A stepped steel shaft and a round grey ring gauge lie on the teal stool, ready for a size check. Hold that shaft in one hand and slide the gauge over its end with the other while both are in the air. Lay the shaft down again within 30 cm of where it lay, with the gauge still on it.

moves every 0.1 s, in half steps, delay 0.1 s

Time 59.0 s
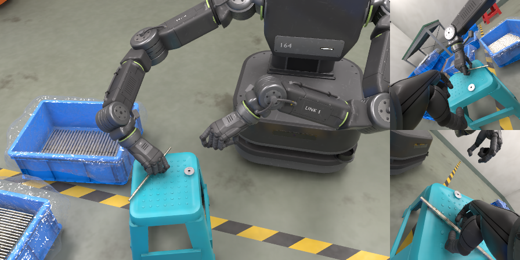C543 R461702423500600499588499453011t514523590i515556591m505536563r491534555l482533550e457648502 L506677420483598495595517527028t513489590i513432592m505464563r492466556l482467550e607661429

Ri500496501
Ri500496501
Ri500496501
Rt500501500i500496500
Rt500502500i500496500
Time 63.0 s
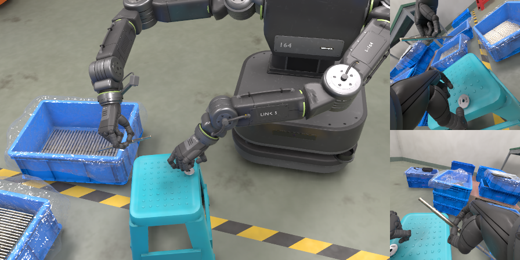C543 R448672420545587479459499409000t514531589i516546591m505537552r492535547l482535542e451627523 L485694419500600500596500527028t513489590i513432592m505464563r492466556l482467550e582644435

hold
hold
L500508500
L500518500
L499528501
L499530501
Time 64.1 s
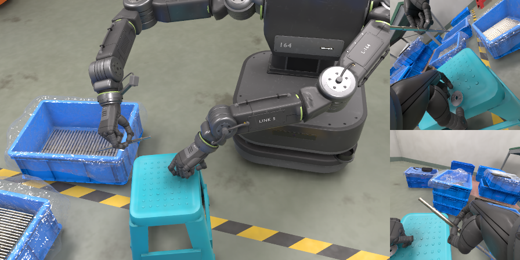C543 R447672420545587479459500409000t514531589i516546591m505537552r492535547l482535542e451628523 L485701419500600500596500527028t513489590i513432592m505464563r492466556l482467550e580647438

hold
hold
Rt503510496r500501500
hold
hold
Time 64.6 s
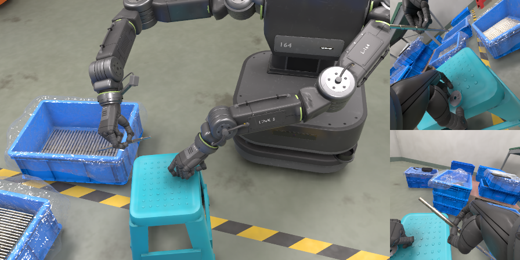C543 R447672420545587479459500409000t515530590i516546591m505537552r492536547l482535542e451628523 L485702419500600500596500527028t513489590i513432591m505464563r492466556l482467550e580647438

Lt500495500i500505500
hold
hold
Lt501497500i501505501
hold
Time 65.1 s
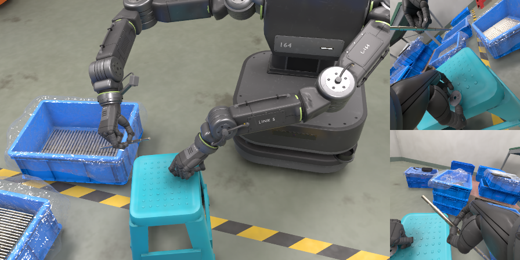C543 R447672420546587479459500409000t515530590i516546591m505537552r492536547l482535542e451628523 L485702419500600500596500527022t513485590i514437591m505464563r492466556l482467550e580647438

Li501504501
Lt500498500i500504500
Lt500498500i500504500
Lt500496500i500504501
L503502500t501496500i500499501
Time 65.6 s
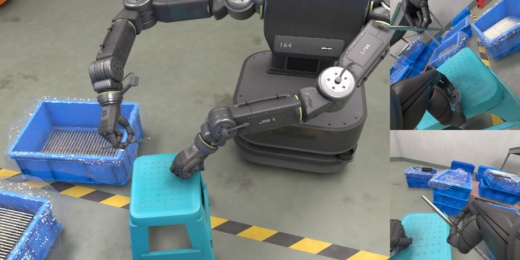C543 R447672420545587479459500409000t515530590i516546591m505537552r492536547l482535542e451628523 L485702419500600500596500527016t513481590i514443591m505464563r492466556l482467550e580647439

Li500503499m500500499r500500499
Lt501493498i501507497m500500497r500500497l500500498
Lt501489497i502511496
Lm500500497l501500498
L501498501t501489497i502512496m500500497r500500498l501500498
L501494501r500500498
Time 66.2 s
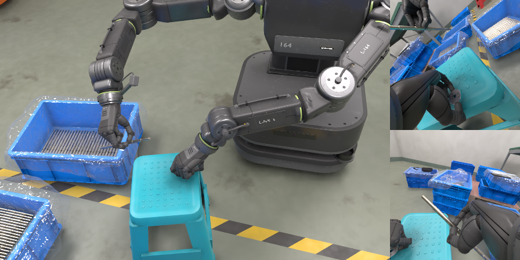C543 R447672420545587479459500409000t515530590i516546591m505537552r492536547l482535542e451628523 L485702419500600500596500527014t514480590i515443591m505463559r492466553l483467548e580647438

L501482501m500500497r500500498l500500498
L503468500500500503500
L506448497501500507500m500500497r500500498l500500498
L508434494503498514500e534474460
R506498500 L515418487506494528500e557474444
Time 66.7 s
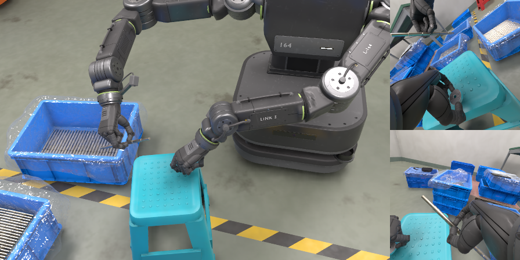C543 R447672420546587479459500409000t515530590i516546591m505537552r492536547l482535542e451628523 L485697419498600500596502527014t514480591i514443592m505463555r492467550l482467545e581646437

R510498498 L524404484510490547500t500488495m500499498r500499498l500499499e588496438
R518496496 L534396477515488565500e610530445
R525496494 L539396471518486576500
R535498493 L542406468521484585500
R545498491 L541416467521482587500
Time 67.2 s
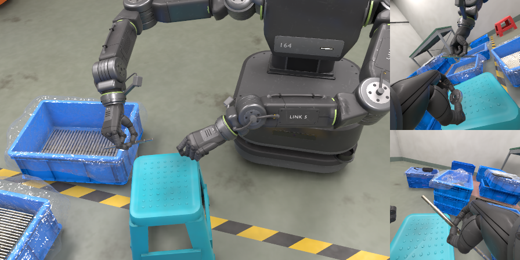C543 R450672419545587479459500409000t515530590i516546591m505537552r492536547l482535542e451628523 L489677415461592507587534536014t514480591i514443592m505462553r492466548l482466544e599647425

R554498488 L538426467519482589500t501489496i502512494r500499499l500499499
R565496485 L534436466519482589500
R572496484 L528446463519482589500
R576498482 L521456462519482589500
R568498482t501511496i503488491 L515468464516484580500r499499499
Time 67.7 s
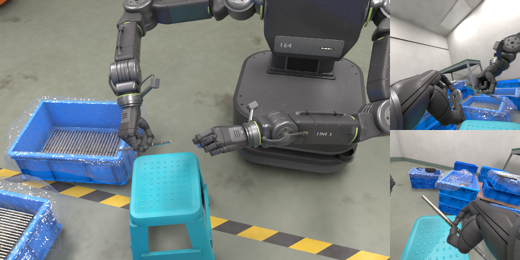C543 R462672416545587479459500409000t515530590i516546591m505537552r492536547l482535542e451629522 L494661408414551509548571552014t513480591i514443591m505462553r492465547l482465543e613668432

R552498487 L510480473512486562500
R535498493 L505490483509490542500
R520498497 L501494490506494525500
R511498500 L500496494503496514500
L500498497501498507500
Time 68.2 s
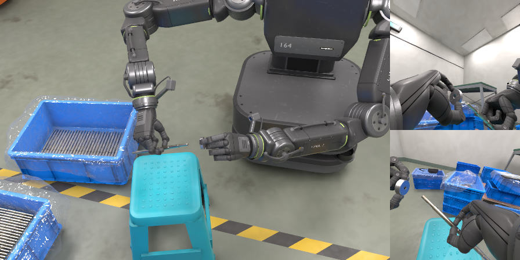C543 R471672414545587479459500409000t515530590i516546591m505537552r492536547l482535542e451631519 L495656403401516505516578561014t513480591i514443591m505462553r491464547l482465543e609677442

R506496500 L500498500501498504500
hold
hold
R500498500
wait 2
L493498501500502494500
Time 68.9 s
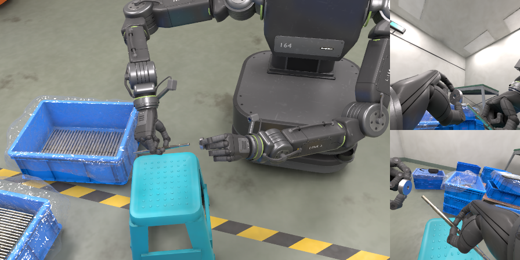C543 R472672413545587479459500409000t515530590i516546591m505537552r492536547l482535542e451632519 L495656403401514504514578561014t514480591i514443591m505462553r491464547l482465543e608677443

L484498504498502487500
L477498506498504484500
L479500507498504487500
L482500507500502492500
L486502506500500494500
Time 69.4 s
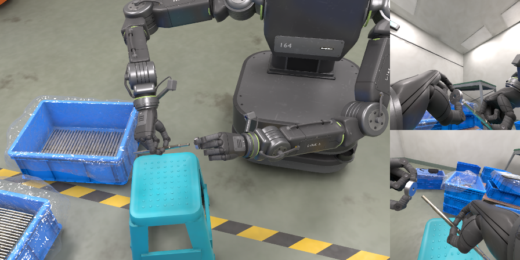C543 R472672413545587479459500409000t515530590i516546591m505537552r492536547l482535542e451632519 L491657404403521506521577561014t514480591i514443591m505462553r491464547l482465543e606675441

L490502504e494492494
L494500503e497492492
L497500503e500492492
Le499496496
Rt500511495
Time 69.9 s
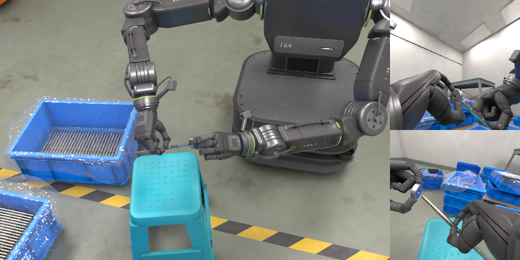C543 R472672413545587479459500409000t515530590i516546591m505537552r492536547l482535542e451632519 L489657404403523506522576561014t514480591i514443591m505462553r491464547l482465543e606674440

hold
hold
hold
L499500501
L497502500500500503500
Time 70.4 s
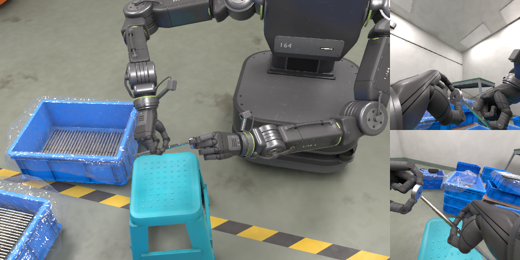C543 R472672413545587479459500409000t514530590i516546591m505537552r492536547l482535542e451632519 L489658404403523506522576561014t514480591i514443591m505462553r491464547l482465543e606674440

L494504500
L494502503
L494502503
L496500504
L497502503
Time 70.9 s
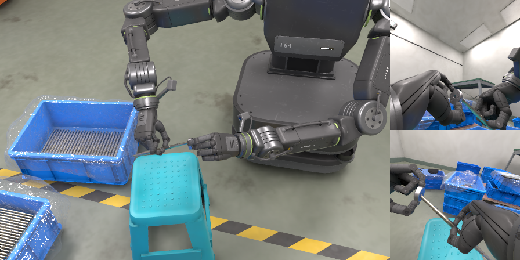C543 R472672413545587479459500409000t514530590i516546591m505537552r492536547l482535542e451632519 L488658404403522506521576561014t514480591i514443591m505462553r491464547l482465543e605673440

L497500503499500499500
L497500503500506492500
L497498503501514484500
L497496503501522476500
L497496503503528472500
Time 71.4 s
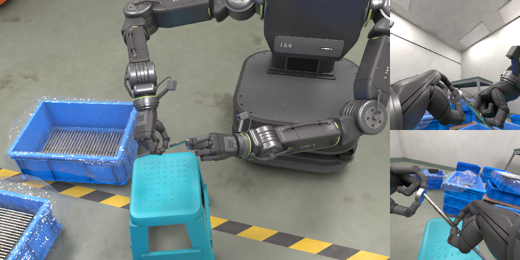C543 R472672413546587479459500409000t514530590i516546591m505537552r492536547l482535542e451632519 L487659405404526509526576560014t514480591i514443591m505462553r491464547l482465543e605671438

L499498501504530467500
L500498500504530465500
L501498496502528466500
L503498491503524469500
L504498493501518476500
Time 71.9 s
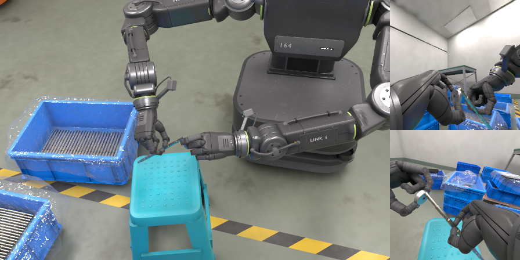C543 R472672413546587479459500409000t513530590i516546591m505537552r492536547l482535542e451632519 L486660406415545528553566554014t514480591i514443591m505462553r491464547l482465543e607646422

L503496497501512484500
L501498499
hold
L501498501499502499500
hold
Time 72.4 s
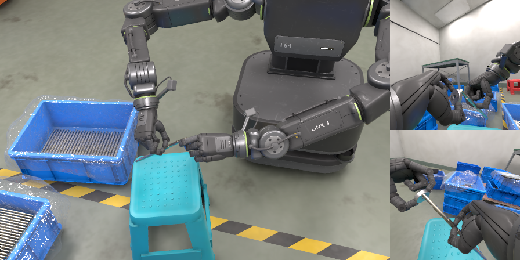C543 R472672413546587479459500409000t513530590i516546591m505537552r492536547l482535542e451632519 L487660405423553536564559549014t514480591i514443591m505462553r491464547l482465543e603630419

hold
Rt503511495
L503496500500498500500
L508494497499496501500
L511490497496490501500
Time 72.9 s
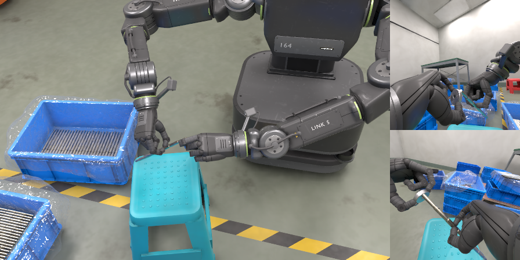C543 R472672413546587479459500409000t514530590i516546591m505537552r492536547l482535542e451632519 L487660405423554536564559549014t514480591i514443591m505462553r491464547l482465543e603629419

L513488498494484503500
L509484508493480504500
L510482510490474504500
L513480507486468506500
L517482497486462506500
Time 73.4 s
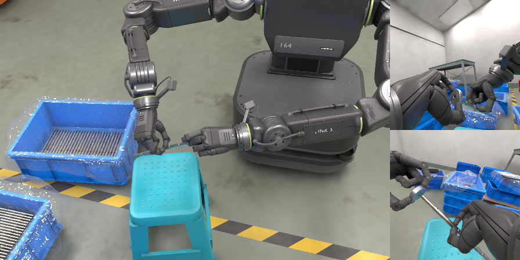C543 R472672413546587479459500409000t514530590i516546591m505537552r492536547l482535542e451632519 L488657407419553524557563553014t514480591i514443591m505462553r491464547l482465543e609645421

L517484494485456507500e469642606
L513486496487456507500e461606602
L509486503487458507500e461578591
L504486504490464507500e464554574
L501488507490472507500e469536557
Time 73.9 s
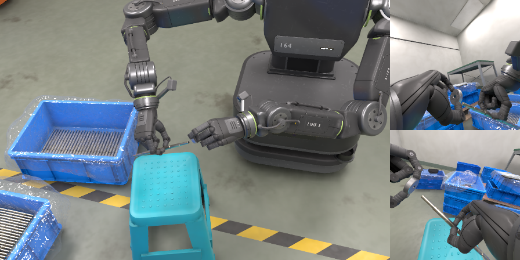C543 R472672413546587479459500409000t514530590i516546591m505537552r492536547l482535542e451632519 L491654405414551495539570560014t514480591i514443591m505462553r491464547l482465543e605673440

L500490508492480506500e476522544
L500492508493484504500e482514533
L500492506494488503500e487510521
L501494504496490501500e490506513
hold
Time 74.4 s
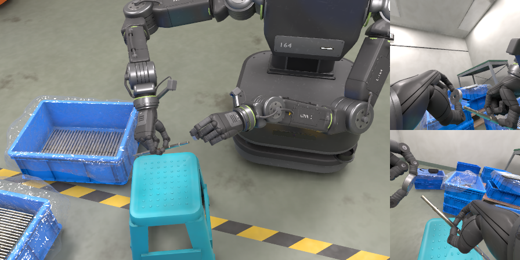C543 R472672413546587479459500409000t514530590i516546591m505537552r492536547l482535542e452631519 L491653406415548481528574561014t514480591i514443591m505462553r491464547l482465543e601678449

hold
hold
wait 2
L499502499501504507500
L499506496503506511500
L499512496503510517500e508502497
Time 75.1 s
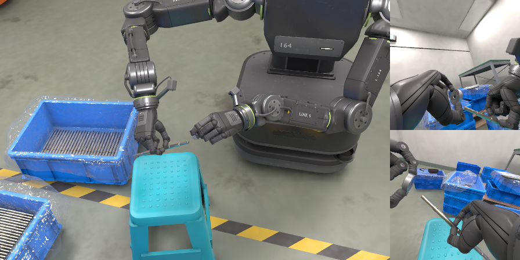C543 R472672413545587479459500409000t514530590i516546591m505537552r492536547l482535542e451632519 L491652406415548479527575561014t514480591i514443591m505462553r491464547l482465543e600679450

L500514494503510517500e510502498
L499516496503510517500e507504499
L497512497502508516500e503504503
L496512499502506513500
L497508500502504510500
